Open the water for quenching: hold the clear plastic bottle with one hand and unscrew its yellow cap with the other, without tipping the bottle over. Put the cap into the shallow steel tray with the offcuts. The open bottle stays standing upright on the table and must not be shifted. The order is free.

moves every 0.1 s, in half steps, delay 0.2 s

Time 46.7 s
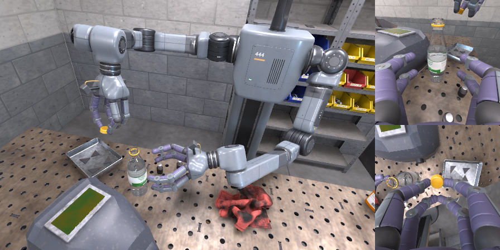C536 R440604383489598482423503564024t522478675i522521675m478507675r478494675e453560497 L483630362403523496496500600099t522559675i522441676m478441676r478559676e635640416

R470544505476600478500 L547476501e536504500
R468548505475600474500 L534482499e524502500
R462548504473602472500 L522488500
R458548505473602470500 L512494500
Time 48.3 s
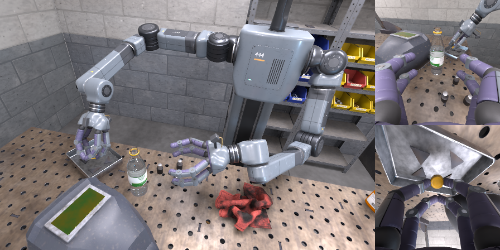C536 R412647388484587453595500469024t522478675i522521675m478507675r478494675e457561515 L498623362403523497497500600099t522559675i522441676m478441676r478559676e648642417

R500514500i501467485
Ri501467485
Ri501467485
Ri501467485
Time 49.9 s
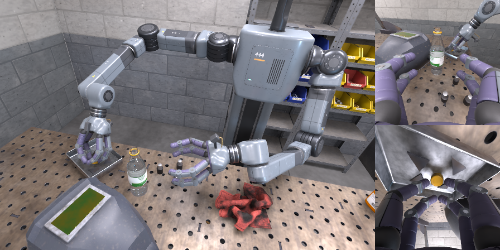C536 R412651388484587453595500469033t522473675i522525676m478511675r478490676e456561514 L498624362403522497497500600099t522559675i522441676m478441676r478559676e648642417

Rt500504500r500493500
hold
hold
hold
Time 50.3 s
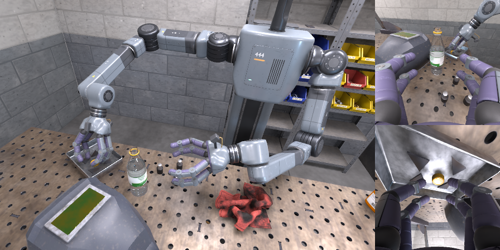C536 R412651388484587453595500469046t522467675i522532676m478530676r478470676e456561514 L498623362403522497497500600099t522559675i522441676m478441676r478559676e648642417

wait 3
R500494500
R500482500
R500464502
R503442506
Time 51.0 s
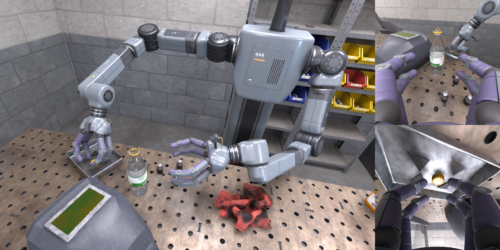C536 R412651388484587453595500469044t522469675i522532676m478531676r478469676e456561514 L498624362403522497497500600099t522559675i522441676m478441676r478559676e648642417

R504426514
R507420521
R509422529
R511430533e516494538
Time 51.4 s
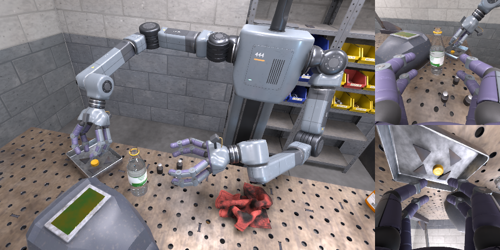C536 R412640389484586452595501469044t522469675i522532676m478531676r478469676e458559518 L498624362403522497497500600099t522559675i522441676m478441676r478559676e648642417

R511444529
R507460521500500498500
R504478514
R503490504
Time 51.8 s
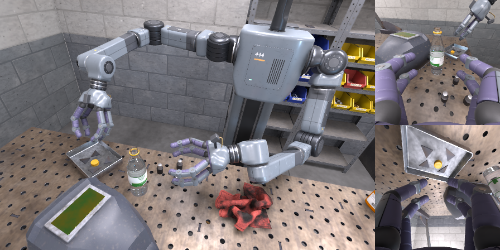C536 R414624396484586452595501469044t522469675i522532676m478531676r478469676e461557526 L498623362403522497497500600099t522559675i522441676m478441676r478559676e648642417

hold
hold
hold
hold
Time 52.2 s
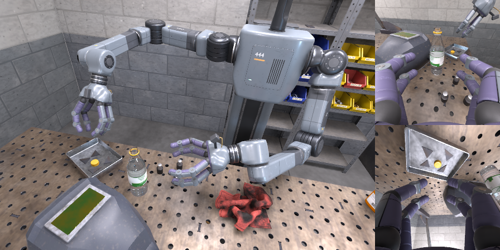C536 R415621397484587452595500469044t522469675i522532676m478531676r478469676e462557528 L498624362403522497497500600099t522559675i522441676m478441676r478559676e648642417

hold
hold
hold
hold
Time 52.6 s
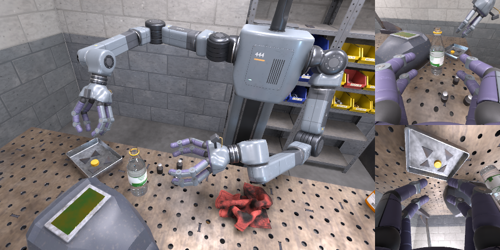C536 R415621397484587452595500469044t522469675i522532676m478531676r478469676e462557528 L498623362403522497497500600099t522559675i522441676m478441676r478559676e648642417

hold
hold
hold
hold
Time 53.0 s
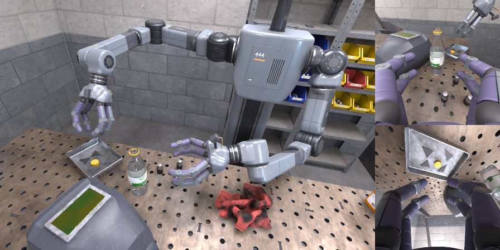C536 R415621397484587452595500469044t522469675i522532676m478531676r478469676e462557528 L498624362403522497497500600099t522559675i522441676m478441676r478559676e648642417

done
